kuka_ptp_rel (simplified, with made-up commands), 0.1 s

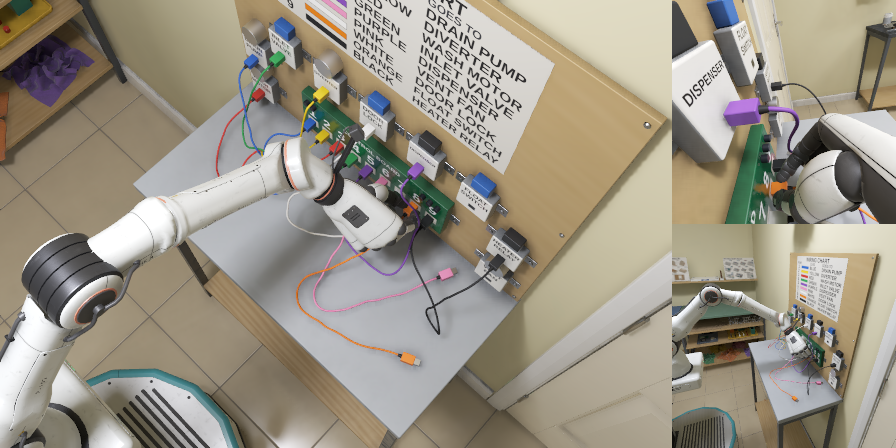R joints 2 41 81 135 -53 -7, 844 -169 126, 67 -6 -74, -25 -96 -15, 0, tips 15 54 176, 22 85 180, 9 64 89, -15 61 79, -31 60 72. Torso joints 493. Base. Camera 362 -459 1368, 27 27 -92, 69 -72 -1

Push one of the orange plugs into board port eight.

; hold
